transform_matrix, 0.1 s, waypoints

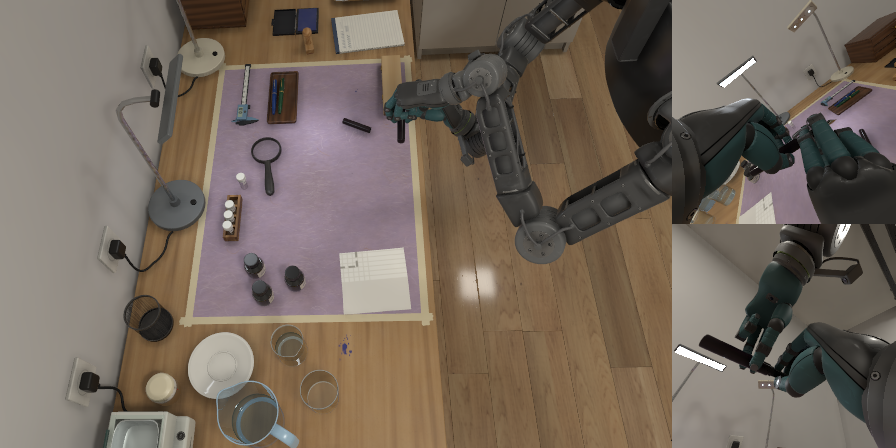R 531 -23 254, 98 -19 0, -4 -21 98, 7, tips 15 34 124, 23 54 126, 7 58 124, -10 43 56. L 541 26 257, 30 -3 -95, -95 11 -30, 12, tips 16 -32 124, 24 -60 126, 7 -59 125, -10 -40 60. Base. Camera 624 814 1243, 6 -47 -88, -100 0 -7
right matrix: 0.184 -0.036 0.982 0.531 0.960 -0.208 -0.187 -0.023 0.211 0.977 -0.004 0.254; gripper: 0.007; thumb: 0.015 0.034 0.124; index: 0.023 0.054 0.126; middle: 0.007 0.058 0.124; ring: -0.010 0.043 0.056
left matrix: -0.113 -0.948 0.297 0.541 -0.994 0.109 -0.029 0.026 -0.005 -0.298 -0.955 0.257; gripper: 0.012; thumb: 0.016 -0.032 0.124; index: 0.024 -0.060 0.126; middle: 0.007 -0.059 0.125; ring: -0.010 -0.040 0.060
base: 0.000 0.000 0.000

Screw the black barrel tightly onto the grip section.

right matrix: 0.186 -0.037 0.982 0.531 0.959 -0.208 -0.190 -0.023 0.212 0.977 -0.004 0.254; gripper: 0.000; thumb: 0.015 0.035 0.124; index: 0.023 0.053 0.126; middle: 0.007 0.057 0.124
left matrix: -0.122 -0.945 0.304 0.541 -0.992 0.121 -0.021 0.026 -0.017 -0.304 -0.953 0.257; gripper: 0.000; thumb: 0.016 -0.047 0.120; index: 0.023 -0.051 0.123; middle: 0.006 -0.054 0.123; ring: -0.010 -0.041 0.057
